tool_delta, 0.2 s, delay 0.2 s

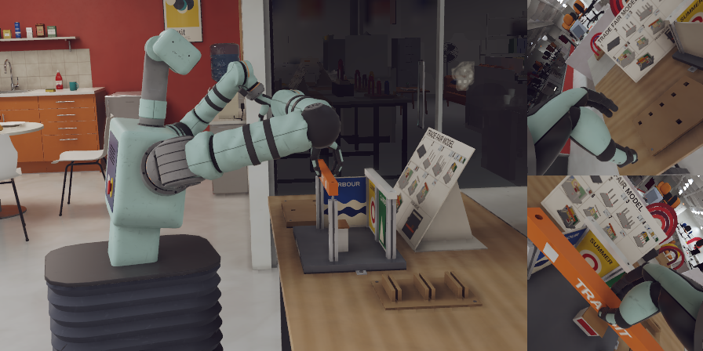R 149 344 1703, -3 100 -1, 100 3 9, 17, tips 14 24 104, 17 54 105, 4 53 105. L 22 281 2124, 0 100 0, -100 0 -9, 61, tips 9 -3 104, 18 -77 105, 3 -77 105. Base. Camera 1413, -1 20 98, 100 3 0

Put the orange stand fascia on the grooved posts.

R500500511500500500485t500514496i500493498m499494497 L499501500t500500500i500499500m500500500 B500500500
